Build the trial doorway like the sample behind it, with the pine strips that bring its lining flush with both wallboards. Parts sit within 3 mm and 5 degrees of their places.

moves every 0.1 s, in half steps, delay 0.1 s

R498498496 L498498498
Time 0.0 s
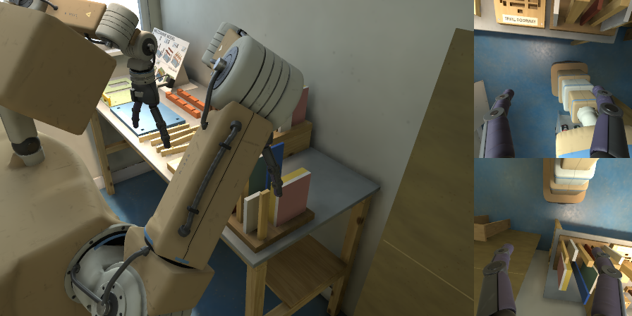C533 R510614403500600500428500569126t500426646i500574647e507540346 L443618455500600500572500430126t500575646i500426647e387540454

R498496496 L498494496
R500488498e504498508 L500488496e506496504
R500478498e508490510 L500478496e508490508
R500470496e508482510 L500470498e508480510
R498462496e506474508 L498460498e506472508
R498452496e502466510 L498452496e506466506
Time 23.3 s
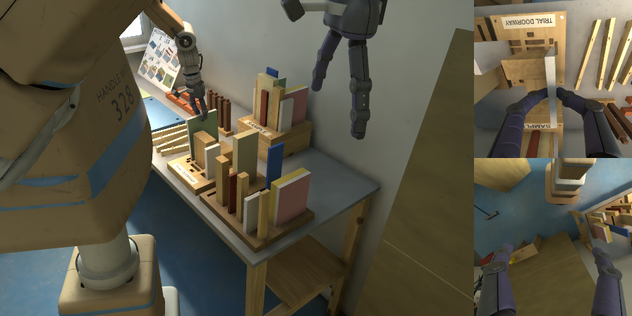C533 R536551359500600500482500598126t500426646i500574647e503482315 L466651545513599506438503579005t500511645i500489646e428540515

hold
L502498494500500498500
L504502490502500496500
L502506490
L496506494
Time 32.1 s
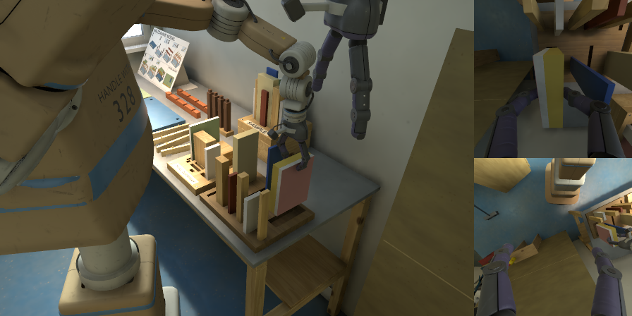C533 R536551359500600500483500598126t500426646i500574647e503481315 L541641461506600504438500578030t500521645i500474646e492545473

L492374512e492412524
L492370516500500498500e488396518
L488374518e484396510
L484380524502500500500e478412510
L476394534502500500500e470424514
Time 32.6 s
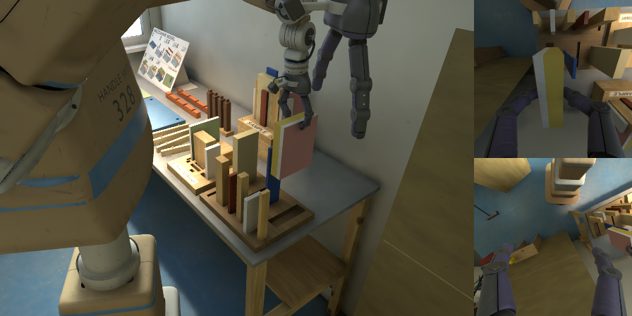C533 R536551359500600500483500598126t500426646i500574647e503481315 L540610465508600505438501578030t500521645i500474646e488521482

L464418548e458438528
L451448562500500500500
L439476579502500498500
L431494591
L425504597
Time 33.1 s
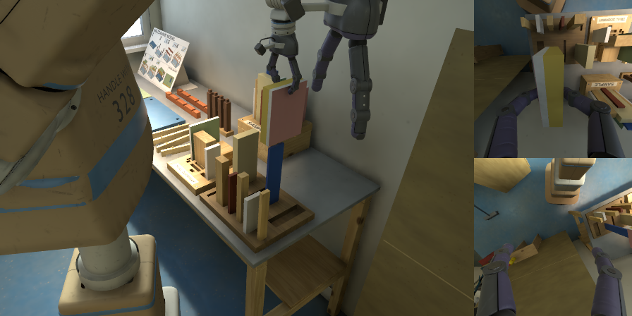C533 R536551359500600500483500598126t500426646i500574647e503482315 L531592480510599506438501579030t500521645i500474646e475508493

L421508597
L423510595502500498500e420518551
L423516591
L423528585502500498500
L419544577
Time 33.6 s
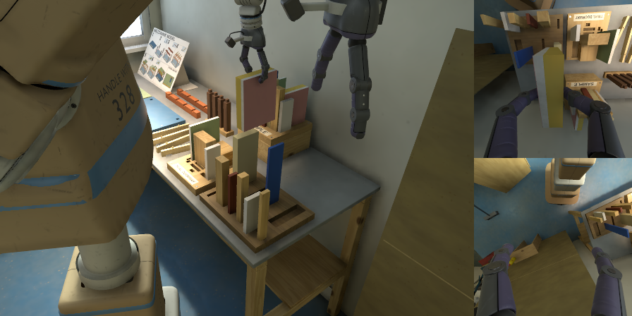C533 R536551360500600500483500598126t500426646i500574647e503481315 L512596506511599506438502579030t500521645i500474646e453513508

L417558559502500498500
L418566541
L426562525
L434552513
L452534508
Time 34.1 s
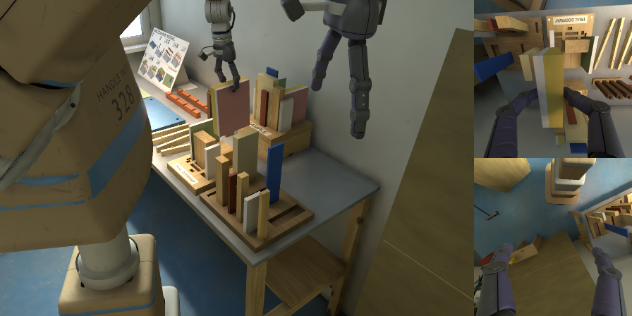C533 R536551360500600500483500598126t500426646i500574647e503482315 L491612521512599507438502579030t500521645i500474646e432527515

L466520504
L482506502
L494498498
hold
hold
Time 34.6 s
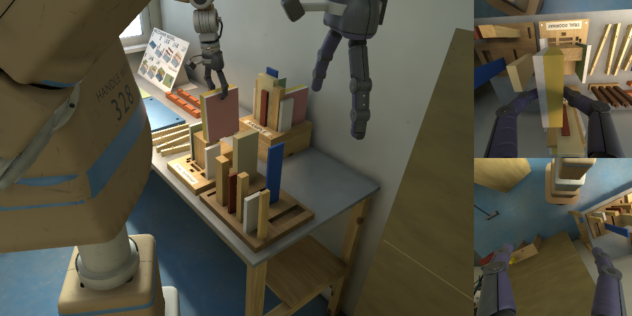C533 R536551359500600500483500598126t500426646i500574647e503482315 L484618523512599507438502579030t500521645i500474646e425531516

hold
hold
hold
L500494496
hold
hold
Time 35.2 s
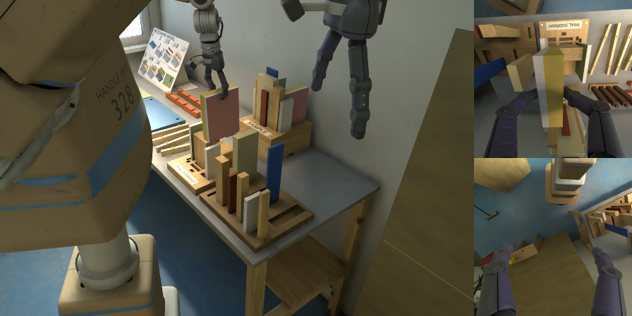C533 R536551359500600500483500598126t500426646i500574647e503482315 L484617523512599507438502579030t500521645i500474646e425531516

L498496496
hold
hold
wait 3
L498502498
L500508498
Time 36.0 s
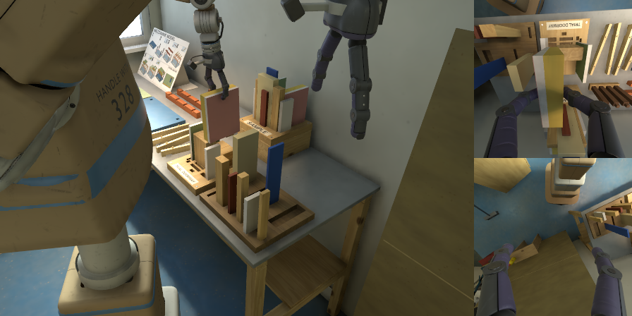C533 R536551359500600500483500598126t500426646i500574647e503482315 L485618522512599507438502579030t500521645i500474646e426531516

L498512498
L498510496
L500506494
L500502494
L500508494
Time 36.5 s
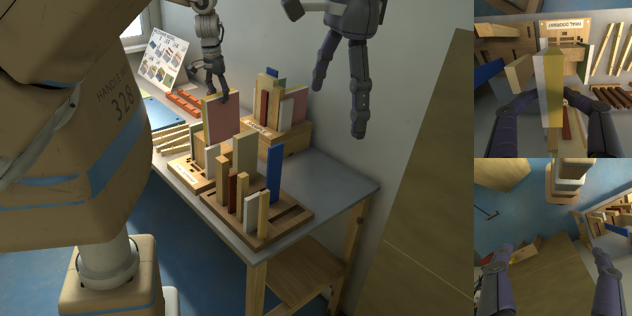C533 R536551359500600500483500598126t500426646i500574647e503482315 L485621522512599507438502579030t500521645i500474646e427531516

L498514496
L498510498e508506502
Le506506500
L496496496
hold
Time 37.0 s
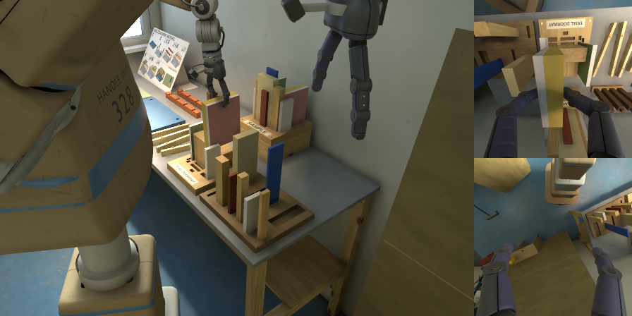C533 R536551359500600500483500598126t500426646i500574647e503482315 L485624522512599507438502579030t500521645i500474646e428532516

hold
L498516498
L500542498
Re502502508 L498572498e530520498
L498588498e538528496
